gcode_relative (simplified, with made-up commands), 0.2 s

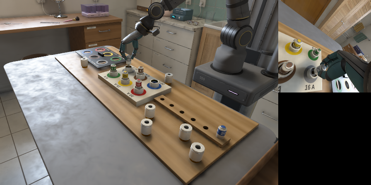R 461 -245 100, 0 0 -100, 85 -52 0, 14, tips 12 27 104, 20 54 105, 5 53 105. Base. Camera 938 408 408, -55 -66 -52, -78 62 4

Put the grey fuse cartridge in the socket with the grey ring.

G91 G1 X0.3 Y-0.1 Z-2.7 A0.2 B-0.1 C0.0 S0.0
M100 (thumb) -0.9 -5.0 2.5
M100 (index) 0.8 1.4 0.8
M100 (middle) 1.0 2.6 0.4
